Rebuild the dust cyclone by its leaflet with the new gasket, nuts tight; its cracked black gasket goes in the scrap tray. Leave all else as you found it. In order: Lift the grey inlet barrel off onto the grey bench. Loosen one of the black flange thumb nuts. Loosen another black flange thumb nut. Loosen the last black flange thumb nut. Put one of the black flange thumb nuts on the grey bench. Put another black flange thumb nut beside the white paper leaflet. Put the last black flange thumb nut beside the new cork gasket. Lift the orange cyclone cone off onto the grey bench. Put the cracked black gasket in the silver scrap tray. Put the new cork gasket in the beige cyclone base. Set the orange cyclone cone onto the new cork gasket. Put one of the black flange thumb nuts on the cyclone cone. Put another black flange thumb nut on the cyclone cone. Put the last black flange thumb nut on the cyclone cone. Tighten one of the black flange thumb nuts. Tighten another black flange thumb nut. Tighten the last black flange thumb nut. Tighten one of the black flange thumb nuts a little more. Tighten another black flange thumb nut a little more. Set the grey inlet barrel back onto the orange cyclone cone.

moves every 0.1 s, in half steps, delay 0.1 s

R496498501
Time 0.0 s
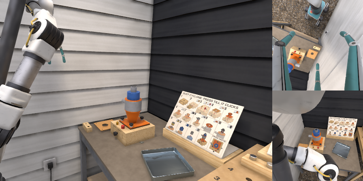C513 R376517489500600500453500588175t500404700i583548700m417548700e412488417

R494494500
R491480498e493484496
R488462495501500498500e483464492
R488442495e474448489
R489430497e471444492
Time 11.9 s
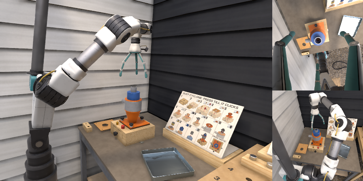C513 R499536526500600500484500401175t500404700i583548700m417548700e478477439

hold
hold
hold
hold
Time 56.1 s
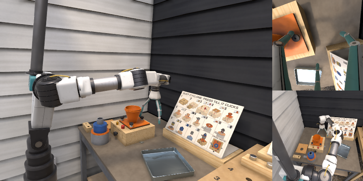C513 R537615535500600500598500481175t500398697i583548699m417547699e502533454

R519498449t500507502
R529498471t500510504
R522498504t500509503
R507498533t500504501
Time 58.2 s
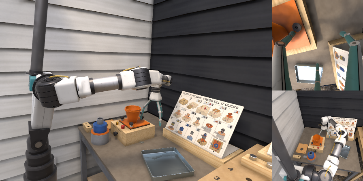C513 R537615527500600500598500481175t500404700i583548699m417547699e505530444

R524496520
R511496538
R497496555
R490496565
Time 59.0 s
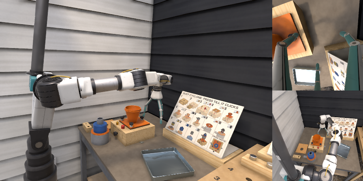C513 R539615537499600500598501481174t500411701i583548699m417547699e501533456

R498496442t500491497
R506498436t500501500
R519500449t500506503
R529498469t500510504
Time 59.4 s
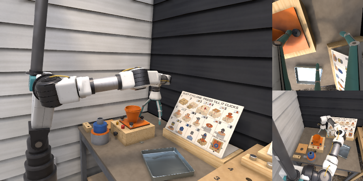C513 R537615530500600500598500481175t500396696i583548699m417547699e504531448

R524498504t500509503
R509498533t500505502
R495498556t500501500
R487498564t500498499
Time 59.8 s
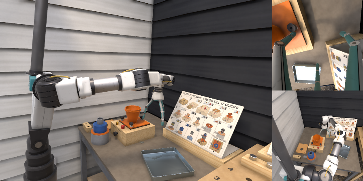C513 R541615529500600500598500482175t500409701i583548699m417547699e504532448

R473500558t500493498
R461500536t500488497
R463496500t500485496
R478496467t500486495
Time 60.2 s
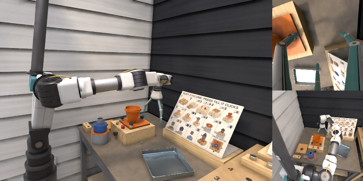C513 R539615537499600500598501481175t500409701i583548699m417547699e501534456

R496496443t500492497
R505498436t500501500
R518498447t500506502
R529498469t500510504
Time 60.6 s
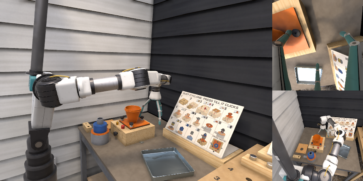C513 R537615530500600500598500481175t500395696i583548699m417547699e504531448

R524498504t500509503
R508498535t500505502
R495496556t500501500
R487496564t500498500
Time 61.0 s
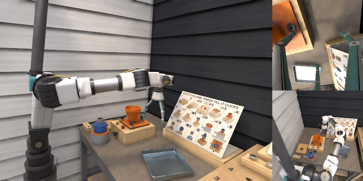C513 R541615529500600500598500482175t500409701i583548699m417547699e504532448

R473498558t500493498
R461500536t500488496
R463498500t500484495e502486487
R478496467t500485495e513482459
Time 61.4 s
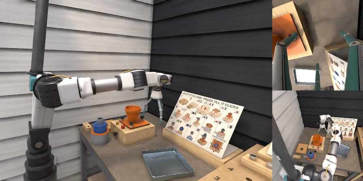C513 R539615537499600500598501481175t500409701i583548699m417547699e501534456

R494496441t500494498e521484436
R497498432t500503501
R499500446t500507503
R499498467t500510504
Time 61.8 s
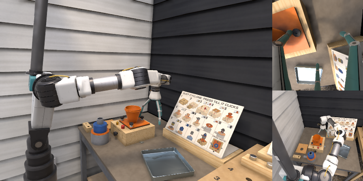C513 R537615531500600500598500481175t500396696i583548699m417547699e504530448

Rt500505502
Rt500502500
hold
Rt500499499
R500498500t500499500
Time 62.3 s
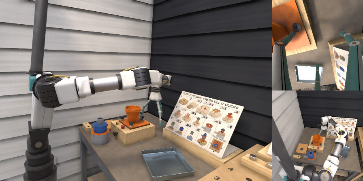C513 R537615527500600500598500481175t500405700i583548699m417547699e505530444

R515498500
R528498504
R526496519
R511496538
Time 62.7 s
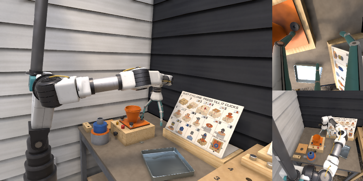C513 R540615527500600500598500481175t500405700i583548699m417547699e505530445

R497496555
R490498565
R474500562t500495498
R460502541t500489496
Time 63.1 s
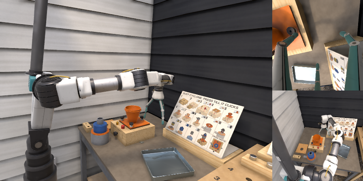C513 R542615533499600500598501482171t500414703i583548699m417547699e502533452

R461498503t500485495
R480496466t500488496
R498496442t500499500
R506498436t500503501
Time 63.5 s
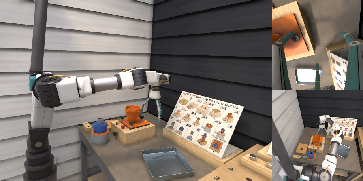C513 R537615536500600500598500481175t500400698i583548699m417547699e502532454

R519498449t500507503
R529498471t500508503
R523498506t500505502
R508498535t500501500
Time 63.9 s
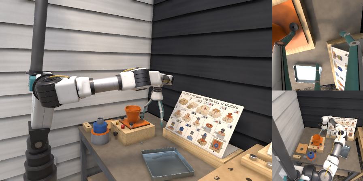C513 R540615527500600500598500481175t500405700i583548699m417547699e505531445

R498498557t500499499
R494498566t500497499
R491500557t500492498
Rt500490497
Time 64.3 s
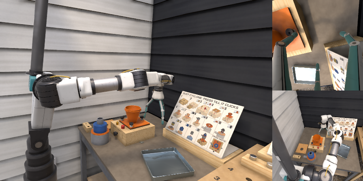C513 R542615535499600500598501481173t500412701i583548699m417547699e502533453

Rt500492497
Rt500499500
Rt500502501
hold
R498496499t500504500i497499500m503499500
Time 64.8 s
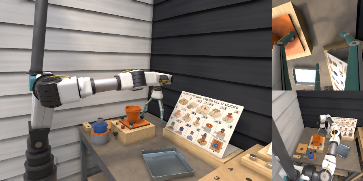C513 R541615538500600500598500481175t500403699i583548699m417547699e500534458

R498492499t500509500i492496500m508496500
R498488501t500512500i489494500m511494500
R496484501t500512500i490494500m510494500
R496482501t500512500i490494500m510494500
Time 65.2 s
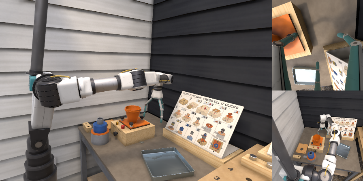C513 R541614538500600500598500481155t500416700i573542700m428542700e500534458

R496476499t500512500i490494500m510494500
R494472500t500512500i490494500m510494500
R485468498500502500500t500512500i490494500m510494500
R475466499500504500500t500512500i490494500m510494500
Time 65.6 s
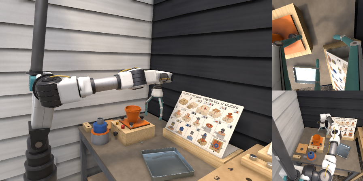C513 R541611538500600500598500481124t500432700i560534700m440534700e500533458

R462468498499510502500t500512500i490494500m510494500
R450474500497514503500t500512500i490494500m510494500
R440482501495520506500t500512500i490494500m510494500
R432488503493524506500t500512500i490494500m510494500e495484504
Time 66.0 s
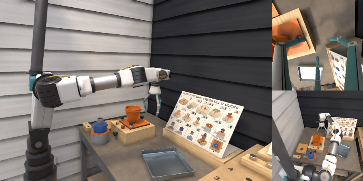C513 R536607538499600499597501476093t500448700i547527699m453527700e501529456

R428494502493526506500t500512500i490494500m510494500
R426500503493526506500t500512500i490494500m511494500
R432506501495522506500t500512500i490494500m511494500
R439512499495518506500t500512500i489494500m511494500
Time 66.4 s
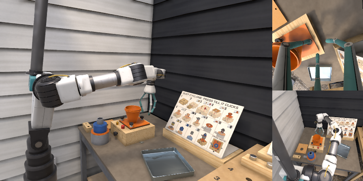C513 R525606538496600497593503463062t500464700i534519700m467519700e500526455

R451518495497512505500t500505500i491495500m505498500
R461522495499508502500t500503500i495498500m505497500
R474526495t500504499i496498499m505497499
R484526496t500515496i485491495m517490495
